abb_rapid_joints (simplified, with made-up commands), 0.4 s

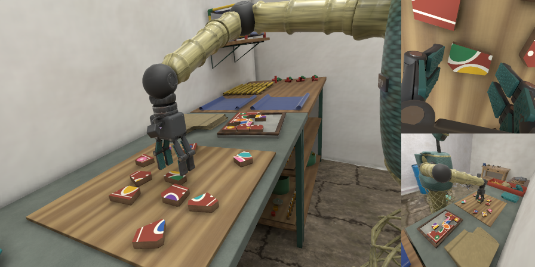R joints 101 24 69 106 96 72 6, 671 43 57, 0 0 -100, 96 -28 0, 73. Torso joints 609. Base. Camera 328 579 344, 41 -86 -31, -91 -38 -13
MoveAbsJ [101.1,23.6,68.9,106.1,95.5,71.6,6.0], v10, fine, tool0;
g_MoveTo 73.5;
Set_torso [608.9];
Set_base [0.0,0.0,0.0];

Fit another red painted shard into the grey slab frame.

MoveAbsJ [101.0,23.2,68.9,105.8,95.6,71.6,6.4], v10, fine, tool0;
g_MoveTo 72.9;
Set_base [0.1,0.0,0.0];
